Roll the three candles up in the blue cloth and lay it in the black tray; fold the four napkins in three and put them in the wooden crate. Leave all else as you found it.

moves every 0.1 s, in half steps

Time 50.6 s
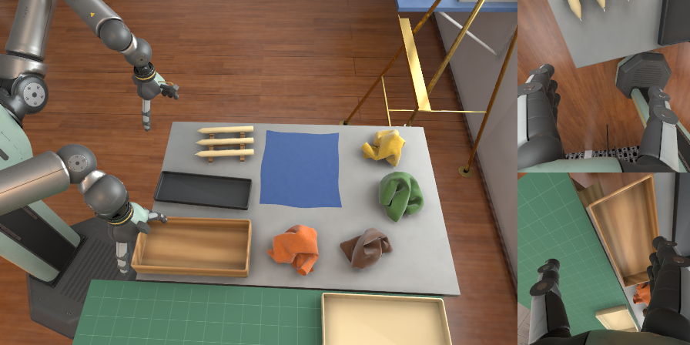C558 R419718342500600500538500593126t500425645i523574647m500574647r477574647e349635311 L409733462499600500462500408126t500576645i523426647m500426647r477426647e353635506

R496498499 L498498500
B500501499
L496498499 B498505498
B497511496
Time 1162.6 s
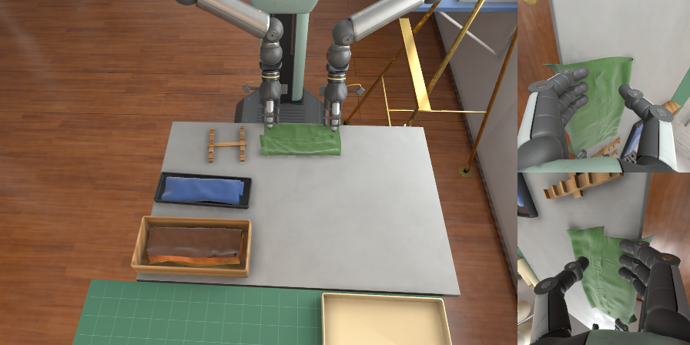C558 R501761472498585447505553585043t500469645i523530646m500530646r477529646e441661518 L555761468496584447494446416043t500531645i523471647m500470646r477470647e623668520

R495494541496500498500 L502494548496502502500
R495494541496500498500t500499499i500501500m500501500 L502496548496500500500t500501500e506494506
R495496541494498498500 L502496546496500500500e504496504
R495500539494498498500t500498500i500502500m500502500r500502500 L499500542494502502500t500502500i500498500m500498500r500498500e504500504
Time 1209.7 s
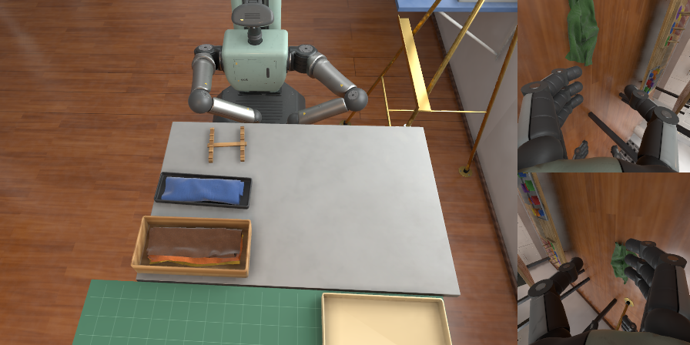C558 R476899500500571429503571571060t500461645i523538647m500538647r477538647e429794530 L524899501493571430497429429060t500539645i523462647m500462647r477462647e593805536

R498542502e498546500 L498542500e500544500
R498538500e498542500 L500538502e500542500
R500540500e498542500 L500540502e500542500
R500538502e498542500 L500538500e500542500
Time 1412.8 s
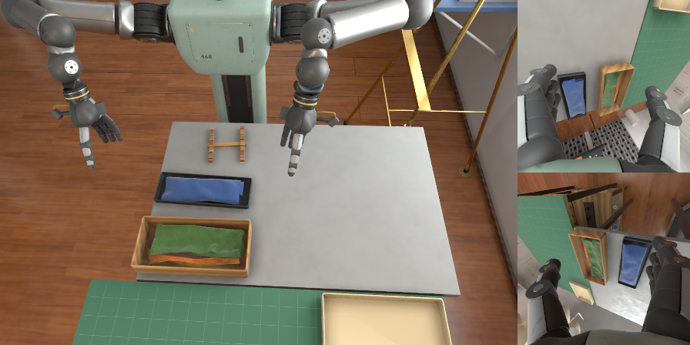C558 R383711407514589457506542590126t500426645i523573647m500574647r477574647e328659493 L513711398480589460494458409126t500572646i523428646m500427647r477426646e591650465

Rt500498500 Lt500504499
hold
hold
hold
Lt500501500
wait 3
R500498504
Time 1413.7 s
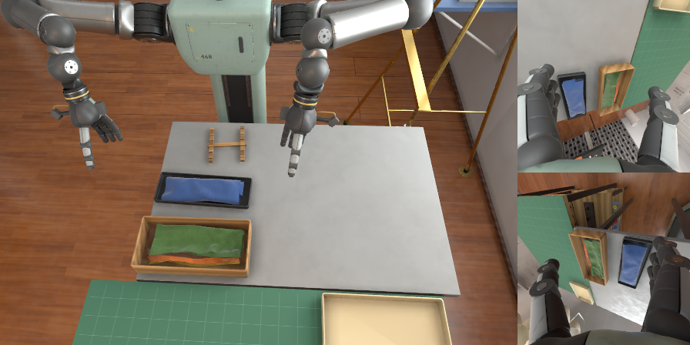C558 R383710407514589457506542590126t500424645i523574647m500574647r477574647e328659493 L513711398480589460494458409126t500576645i523426646m500426647r477426646e591650465

hold
R500498502
hold
hold
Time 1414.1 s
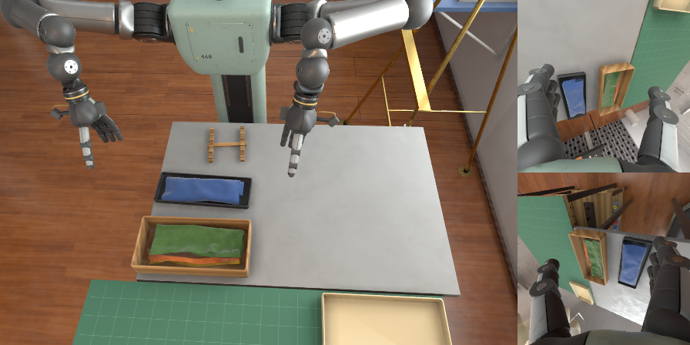C558 R383710407514589457506542590126t500424645i523574647m500574647r477574647e328660493 L513711398480589460494458409126t500576645i523426646m500426647r477426646e591650465

hold
hold
hold
hold
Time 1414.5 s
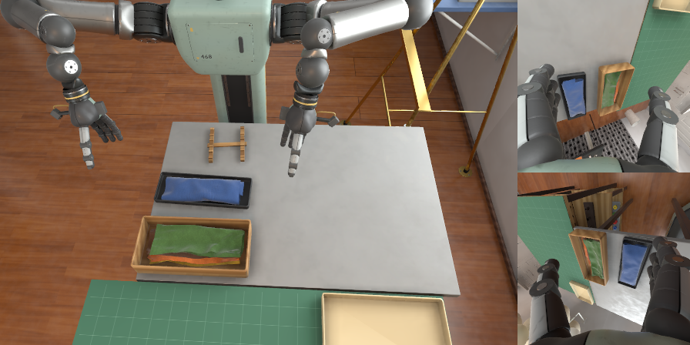C558 R383710407514589457506542590126t500424645i523574647m500574647r477574647e328660493 L513711398480589460494458409126t500576645i523426646m500426647r477426646e591650465

done
